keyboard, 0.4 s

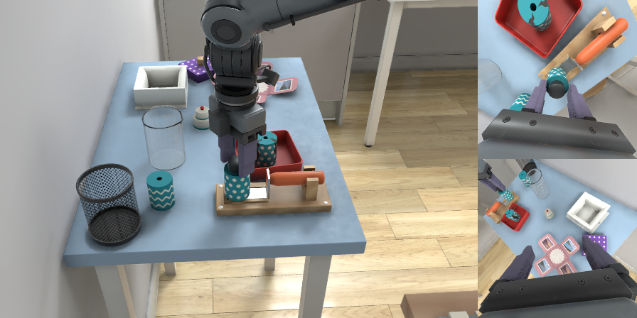R -14 374 1119, -27 80 -53, -80 12 59, 94. L -6 512 648, 0 100 0, 62 0 -78, 42. Base. Camera 612, 0 62 79, 100 1 0

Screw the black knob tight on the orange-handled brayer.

L> q8 x40
